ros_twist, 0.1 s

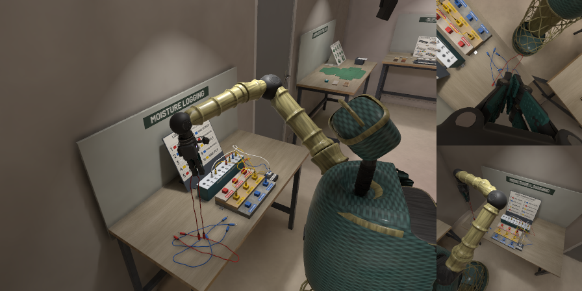R 658 -59 463, -20 -5 -98, -30 95 1, 2. Base. Camera 228 808 1166, 31 -80 -52, -94 -33 -5

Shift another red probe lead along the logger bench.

twist: {linear: {x: 0.000, y: 0.000, z: 0.000}, angular: {x: 0.00, y: 0.00, z: 0.00}}
gripper: {position: 0.000}
cmd_vel: {linear: {x: 0.000, y: 0.000}, angular: {z: 0.00}}
